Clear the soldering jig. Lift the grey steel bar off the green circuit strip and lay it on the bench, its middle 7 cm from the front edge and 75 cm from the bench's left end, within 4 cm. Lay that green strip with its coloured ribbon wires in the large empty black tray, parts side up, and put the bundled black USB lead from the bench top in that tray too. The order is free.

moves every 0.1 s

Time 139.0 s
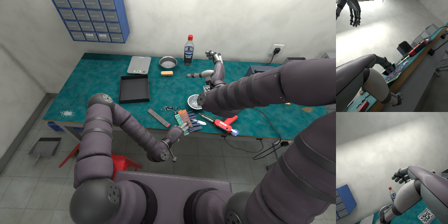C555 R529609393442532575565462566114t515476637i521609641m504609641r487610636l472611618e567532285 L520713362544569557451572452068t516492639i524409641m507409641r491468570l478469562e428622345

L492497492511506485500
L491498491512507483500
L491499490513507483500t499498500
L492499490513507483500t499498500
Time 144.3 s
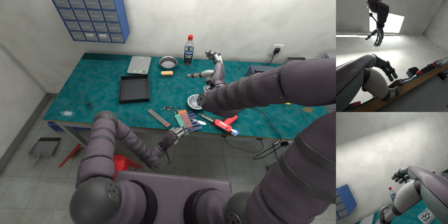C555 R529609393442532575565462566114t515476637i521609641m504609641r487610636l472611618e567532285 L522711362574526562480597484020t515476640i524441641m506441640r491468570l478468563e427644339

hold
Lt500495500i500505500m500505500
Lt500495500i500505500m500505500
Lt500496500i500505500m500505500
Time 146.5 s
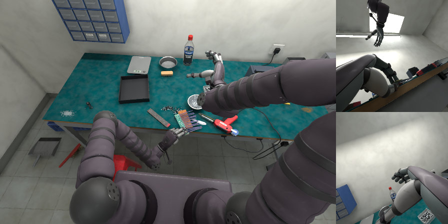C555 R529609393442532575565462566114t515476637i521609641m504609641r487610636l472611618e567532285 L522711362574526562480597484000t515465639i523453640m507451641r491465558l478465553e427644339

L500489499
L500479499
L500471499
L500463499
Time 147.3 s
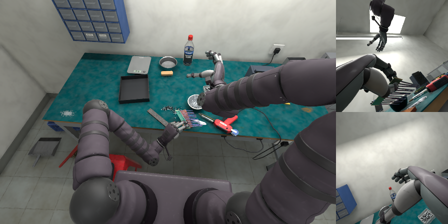C555 R529609393442532575565462566114t515476637i521609641m504609641r487610636l472611618e567532285 L522690362574526562480596483000t515465639i523452641m507452641r491463558l477465552e421627342

L501467499
L500477499
hold
hold
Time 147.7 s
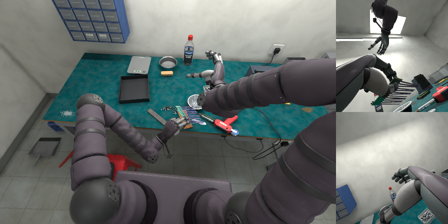C555 R529609393442532575565462566114t515476637i521609641m504609641r487610636l472611618e567532285 L522681361574526562480596483000t515465639i523452641m507452641r491463558l477465552e419620343

hold
hold
hold
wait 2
L494496507500496500500t499490496i499505498m499506496
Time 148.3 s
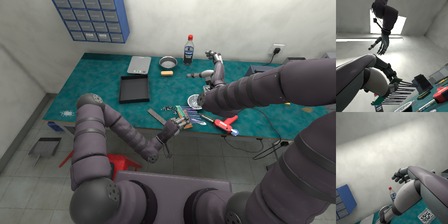C555 R529609393442532575565462566114t515476637i521609641m504609641r487610636l472611618e567532285 L522681362574526562480597484000t515465639i523452641m507452641r491463558l477465552e419620343

L487491515500493500500
L480487523500489500500
L475484528500487500500
L470482535500483500500
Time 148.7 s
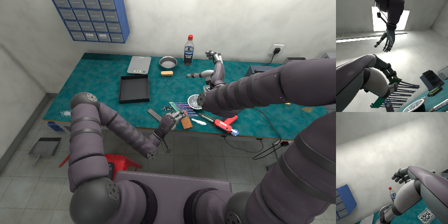C555 R529609393442532575565462566114t515476637i521609641m504609641r487610636l472611618e567532285 L516677369567526570482597481000t514465639i524452641m506452640r491463558l477465552e415617341

L466481540500481500500
L462483544500479500500
L461486546500479500500
L460491548499478500500
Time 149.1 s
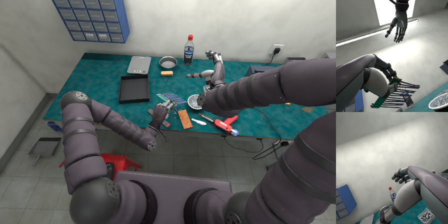C555 R529609393442532575565462566114t515476637i521609641m504609641r487610636l472611618e567532285 L500671387546527585487596477000t514465639i524452641m506452640r491463558l477465552e409612339

L460496549499478500500
L460500549498477500500
L460502549498477500500
L461502549498477500500
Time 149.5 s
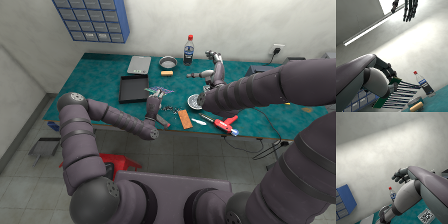C555 R529609393442532575565462566114t515476637i521609641m504609641r487610636l472611618e567532285 L487671403525528593494596472000t514465639i524452641m506453640r491463558l477465552e407613338

L460503550498478501500
L460503550498478501500t501490497m500504498
L460503550498478501500e503513501
L461503550498477500500
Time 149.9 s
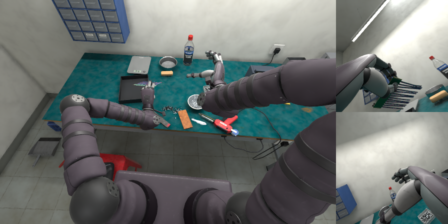C555 R529609393442532575565462566114t515476637i521609641m504609641r487610636l472611618e567532285 L469673423496531595502595469000t514465639i524452641m506452640r491463558l477465552e408616338

L461504550498477500500
L462506551496478500500
L464511549494479499500
L470522539489483497500
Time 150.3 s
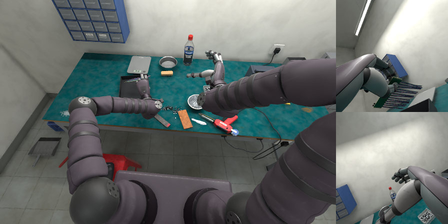C555 R529609393442532575565462566114t515476637i521609641m504609641r487610636l472611618e567531285 L455675439475535590510594467000t514465639i524452641m506452640r491463558l477465552e412621339

L479532528484488495500
L489540516480494494500e505514500
L495542508478498493500e500512498
L498539503478499492500
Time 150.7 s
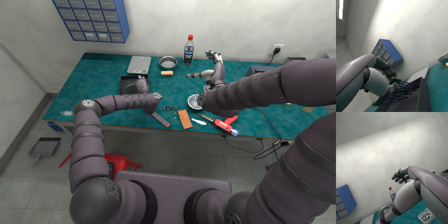C555 R529609392442532575565462566114t515476637i521609641m504609641r487610636l472611618e567531285 L449692446469558576522582447000t514465639i524452641m506452640r491463558l477465552e415626340

L499532502479500491500
L500526501480500492500
L499521501482501493500
L499516501485500494500
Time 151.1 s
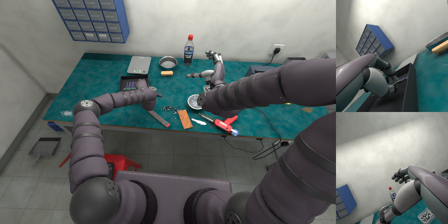C555 R529609392442532575565462566114t515476637i521609641m504609641r487610636l472611618e567532285 L449701446474574562528567431000t514466639i523454640m506452640r491463558l477465552e414626339

L499513501488500495500
L500510500491500496500
L500507500493501497500t502486496i500502499m500506499
hold
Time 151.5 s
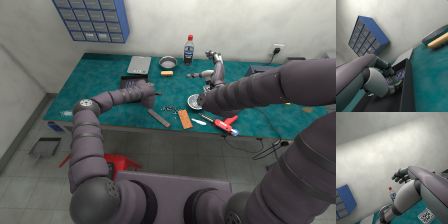C555 R529609393442532575565462566114t515476637i521609641m504609641r487610636l472611618e567532285 L449705446478582552531557424003t514470640i524454640m507450639r491463558l477465552e414626340

L500505499497500498500
L500504499
Li499501500m499506500
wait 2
L500502498t501484496m500505500
L500501498t501493498i500501499m500502500
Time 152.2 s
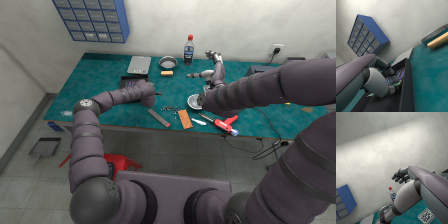C555 R529609393442532575565462566114t515476637i521609641m504609641r487610636l472611618e567532285 L449705446479583552531556423004t514470641i523453640m506450639r491463558l477465552e414626340

Lt500501500i500499500m500499500
L500501499498500499500t500503500i500498500m500498500
L500500498496500499500t500504500i500496500m500496501
L501497496494500498500t501503499i501492500m500493501r500502504l501502503
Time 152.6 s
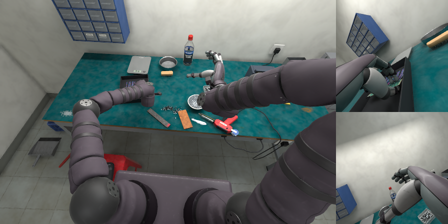C555 R529609393442532575565462566114t515476637i521609641m504609641r487610636l472611618e567532285 L449706446479584550532554422010t514474641i524450641m506448639r491463558l477465552e414625340

L502491493492500497500t501501499i500491500m500494501r500502506l501503506
L503483490491500496500t501499499m500498501r500502506l501503507e491487498
L504470489493500497500t500498500i500499500r500501506l500501506e488479497
L505460488t500498500r500502506l500501504e487475496
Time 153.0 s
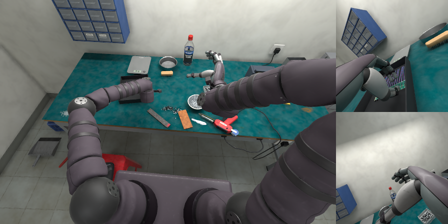C556 R536611394443532575565462566114t515476637i521609641m504609641r487610636l472611618e574533286 L457703444483589542534545417017t515475640i524442641m506443640r491466565l478468559e417622340

L505459489t500498500r500502505l500500503
L504466490
L502479494
hold
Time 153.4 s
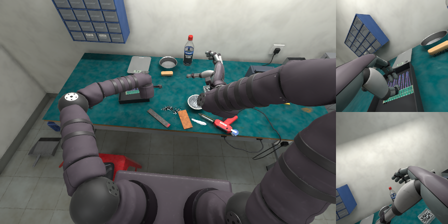C555 R529609392442532575565462566114t515476637i521609641m504609641r487610636l472611618e567532285 L452691440483590541534544417015t515473640i524443640m506444640r491468570l478468562e407613338

hold
hold
hold
hold
hold
L500499499
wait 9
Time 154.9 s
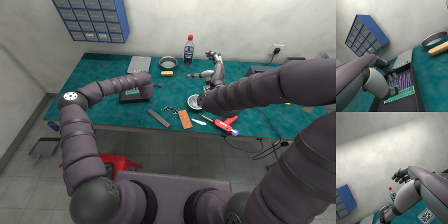C555 R529609392442532575565462566114t515476637i521609641m504609641r487610636l472611618e567532285 L452689439483590541534544417015t515473640i524443640m506444640r491468570l478468562e407612338

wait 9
Lt500505501i500492502m499504497
Lt500521503i499475504m499516482
Lt500538501i495459502m499521462
Lt500541497i495458498m500516449
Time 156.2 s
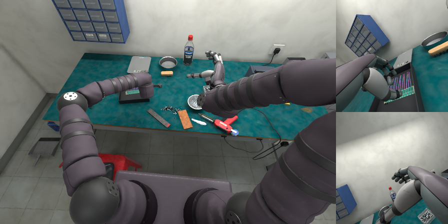C555 R529610392442532575565462566114t515476637i521609641m504609641r487610636l472611618e567532285 L452689439483590541534544417039t515493643i523419644m505460620r491468570l478468562e407612338

Lt500530495i494472496m500506464
Lt500517496i495487497m501499480
Lm501499493
hold
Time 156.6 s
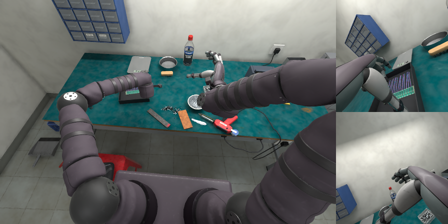C555 R529610392442532575565462566114t515476637i521609641m504609641r487610636l472611618e567532285 L452689439483590541534544417081t515524638i516391641m506465583r491468570l478468562e407612338

hold
L490499497499504502500t500494502i500503500
L478499494497508503500t500483503i500512500
L463499491496512505500t500484502i500512500e470485481
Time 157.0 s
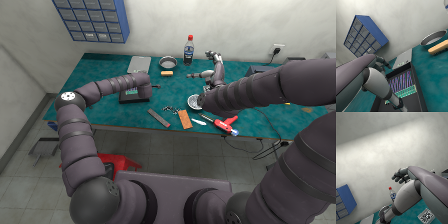C556 R536611394443532575565462566114t515476637i521609641m504609641r487610636l472611618e573533286 L457691440483590541531544416078t515522638i515393641m506465580r491468570l478468562e411612337

L456499489495515507500i500512500e466482476
L450499488495517508500i500512500e465478472
L447499487494519508500i500512498e467476471
L445499487494519508500i500512493e473475474
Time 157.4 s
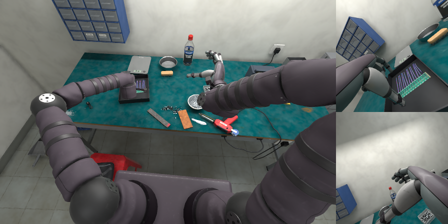C555 R529609392442532575565462566114t515476637i521609641m504609641r487610636l472611618e568532285 L432689435483591538508540409052t515506642i515412640m506465580r491468570l478468562e393603327

L445498487494519508500t500496497i500513484e479472476
L446499487494519508500t500492496i499512485e486471480
L446499487493519508500t500488489i500511490e494468485
L446499487493519508500t500489485i500509497e503465491
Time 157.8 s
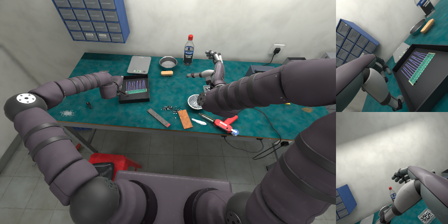C555 R529609393442532575565462566114t515476637i521609641m504609641r487610636l472611618e568531285 L413690430482592535483532407036t515498636i515428623m506465580r491468570l478468562e387593319

L446499487494519508500t499489486e513464499
L446498487494519508500t500488492
L446497487494519508500t500496499i500501500
L445497487494519509500t501500500i500503499m500500498r500500499l500500499
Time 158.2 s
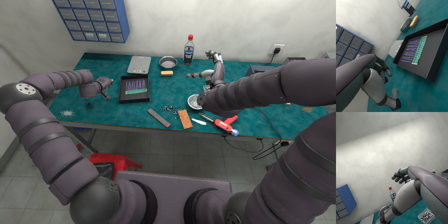C555 R529609393442532575565462566114t515476637i521609641m504609641r487610636l472611618e568531285 L396690426480592533462523411021t515485622i515435623m506465580r491468570l478468562e392581320

L446499486494519509500t500501500i500499500m500500499r500500501l500500501
L446504485493519509500t500499499i500501500l500500501
L445510485493518508500t500495498i501503499m500500499r500500499l500500499
L448518486494516507500t500498499i500501500m500500501r500500499l500500499e495530509
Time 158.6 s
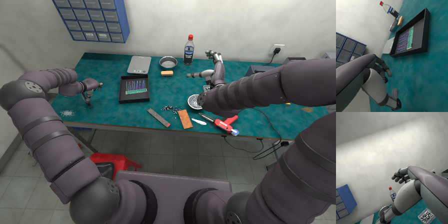C555 R529609393442532575565462566114t515476637i521609641m504609641r487610636l472611618e568531285 L374691421478593530438510422019t515484622i516436622m507465579r491468570l478468563e393583321

L453523488495513506500t500496499i500502499m500500499r500500498l500500499
L464524490497510505500t500499500i499497501m500500501r500500501l500500501
L474520493498507503500
L486512495
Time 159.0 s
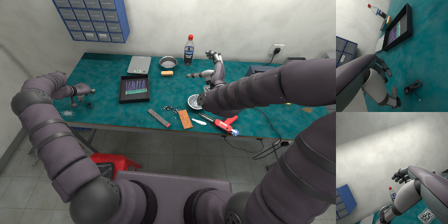C555 R529609393442532575565462566114t515476637i521609641m504609641r487610636l472611618e568532285 L360699417476593529427503431017t515482621i515435622m507465579r491468570l478468562e391594324

hold
hold
L501499499
hold
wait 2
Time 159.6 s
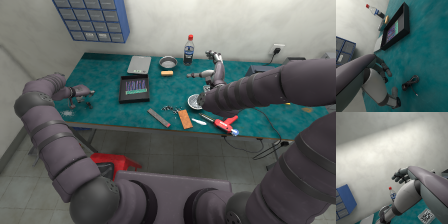C555 R529609393442532575565462566114t515476637i521609641m504609641r487610636l472611618e568532285 L359701417476593529427502432017t515482621i515435623m507465580r491468570l478468563e391597324

hold
L501498500
hold
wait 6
L500504497500502501500
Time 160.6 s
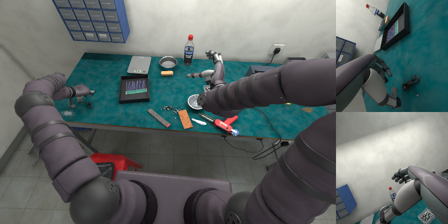C555 R529609393442532575565462566114t515476637i521609641m504609641r487610636l472611618e568532285 L359701417476593529427502432017t515482621i515435623m507465580r491468570l478468563e391597324

L499510495500504501500
L498518494500505500500
L497522494500505500500
L498523495500505500500
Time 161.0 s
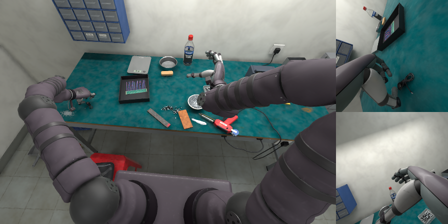C555 R529609393442532575565462566114t515476637i521609641m504609641r487610636l472611618e568532285 L358705416477593530424502435017t515482621i515435623m507465580r491468570l478468563e390602324

L499521496
L500516497
L500511498
L501506499
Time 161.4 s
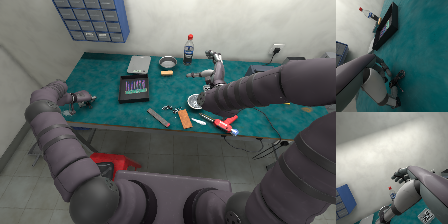C555 R529609393442532575565462566114t515476637i521609641m504609641r487610636l472611618e568532285 L357713415478593530421502438017t515482621i515435623m507465580r491468570l478468563e390609324

hold
hold
Lt501495500i501505500
hold
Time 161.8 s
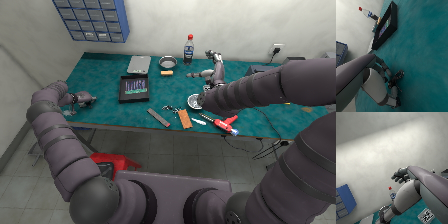C555 R529609393442532575565462566114t515476637i521609641m504609641r487610636l472611618e568532285 L357714415478593530421502438016t516481621i515436623m507465580r491468570l478468563e390610324

Lt500496500i500505500
Lt500498500i500505500
Li501505500
Lt500498500i501505500
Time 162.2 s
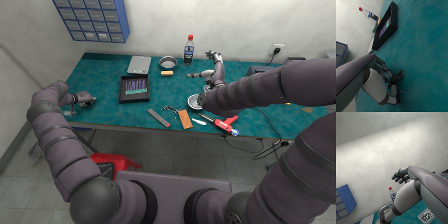C555 R529609393442532575565462566114t515476637i521609641m504609641r487610636l472611618e568532285 L357714415478593530422502438008t516476621i516442623m507465580r491468570l478468563e390609324

Lt500497500i500505500
Lt500496500i500505500
Lt500496500i500502500
Lt500500499i500502498
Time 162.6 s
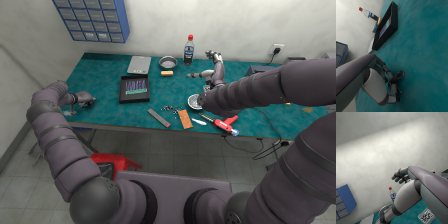C555 R529609393442532575565462566114t515476637i521609641m504609641r487610636l472611618e568532285 L357714415478593531422502438004t516474622i516445624m507465579r491468570l478468563e390609324

Lt500498499i501505497m500499497r500500497l500500498
Lt500496498i501507496m500500496r500500496l500500497
Lt501497499i501504498m500500496
Lt500501500i500502499m500500496r500499496l500499497
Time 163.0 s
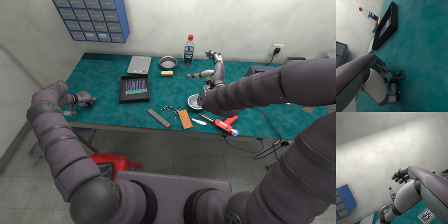C555 R529609393442532575565462566114t515476637i521609641m504609641r487610636l472611618e568532285 L357714415478593530422502438002t516472621i517446623m507465576r491468566l478468560e390609324

Lt500501500m500500496l500499497
Lr500499497l500499497
Lt500498500i501504499m500499497r500499498l500499497
Lm500499499
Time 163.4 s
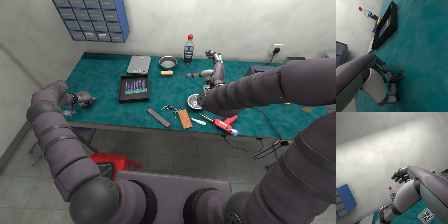C555 R529609393442532575565462566114t515476637i521609641m504609641r487610636l472611618e568532285 L357714415478593530422502438004t516474621i517446623m507465571r491466563l478467556e390609324

hold
hold
hold
L500496499
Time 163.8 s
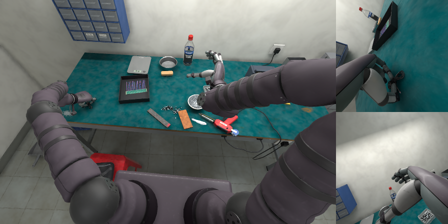C555 R529609393442532575565462566114t515476637i521609641m504609641r487610636l472611618e568532285 L357714415478593530422502438003t516473622i517446623m507464571r491466562l478466555e390609324

L500492499
L500488499
L501484499
L501481499
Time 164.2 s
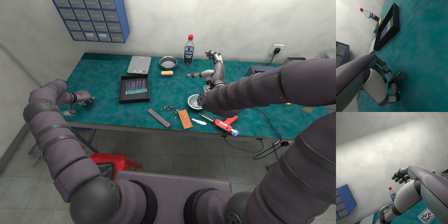C555 R529609393442532575565462566114t515476637i521609641m504609641r487610636l472611618e568532285 L357711415478593530422502438003t516473622i517446623m507464571r491466562l478466555e389607324

L501480499
L501482499
L501484499
hold
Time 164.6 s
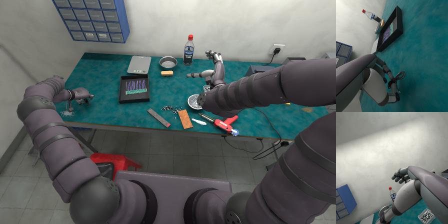C555 R529609393442532575565462566114t515476637i521609641m504609641r487610636l472611618e568532285 L357705415478593531422502438003t516473622i517446623m507464571r491466562l478466555e389601323

L501494500
hold
hold
hold
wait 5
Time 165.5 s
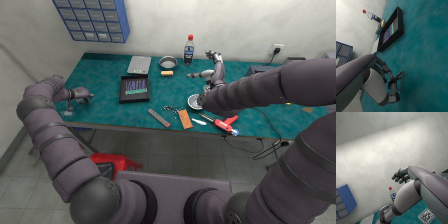C555 R529609393442532575565462566114t515476637i521609641m504609641r487610636l472611618e568532285 L357704415478593530422502438003t516473622i517446623m507464571r491466562l478466555e389601323

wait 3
L510492501
L521485504500501500500
L534476508
L543473510500501500500
